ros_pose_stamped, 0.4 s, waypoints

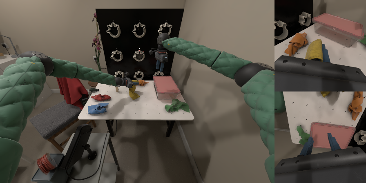R 917 -151 301, 0 0 -100, 92 39 0, 47. L 988 34 115, 48 -81 -34, -87 -48 -10, 4. Base. Head 2 36. Camera 155 3 636, 80 3 -60, 4 -100 0
right_pose: {position: {x: 0.9174, y: -0.1510, z: 0.3013}, orientation: {x: -0.554, y: -0.832, z: 0.001, w: 0.000}}
right_gripper: {position: 0.0468}
left_pose: {position: {x: 0.9876, y: 0.0336, z: 0.1155}, orientation: {x: 0.689, y: -0.442, z: 0.514, w: 0.257}}
left_gripper: {position: 0.0038}
base: {forward: 0.0000, left: 0.0000, turn_left: 0.000}
head: {pan: 0.035, tilt: 0.630}

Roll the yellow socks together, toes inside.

right_pose: {position: {x: 0.9174, y: -0.1511, z: 0.3016}, orientation: {x: -0.554, y: -0.832, z: 0.001, w: 0.000}}
left_pose: {position: {x: 0.9939, y: 0.0379, z: 0.1107}, orientation: {x: 0.713, y: -0.403, z: 0.500, w: 0.281}}
left_gripper: {position: 0.0000}
base: {forward: -0.0002, left: 0.0005, turn_left: 0.000}
head: {pan: 0.022, tilt: 0.614}
